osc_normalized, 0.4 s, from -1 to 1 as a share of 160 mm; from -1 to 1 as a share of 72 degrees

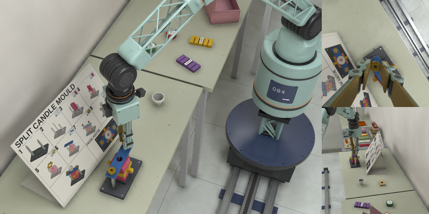R 818 -467 160, 0 0 -100, 67 74 0, 27. Base. Camera 1635 -8 1419, -61 -24 -76, -37 93 0

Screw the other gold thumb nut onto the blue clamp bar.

[-0.001, 0.004, -0.055, 0.000, 0.000, 0.000, 0.82, 0.000, 0.000, 0.000]
